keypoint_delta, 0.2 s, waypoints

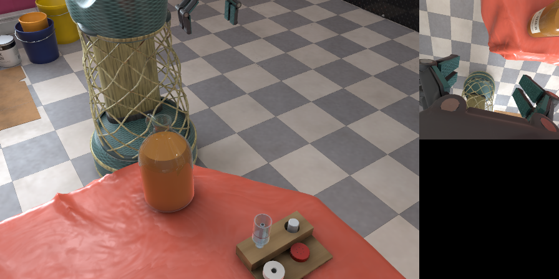R -3 405 904, 0 100 0, -90 0 -43, 112. Base. Camera 723, 0 65 76, 100 0 0

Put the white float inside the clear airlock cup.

hold
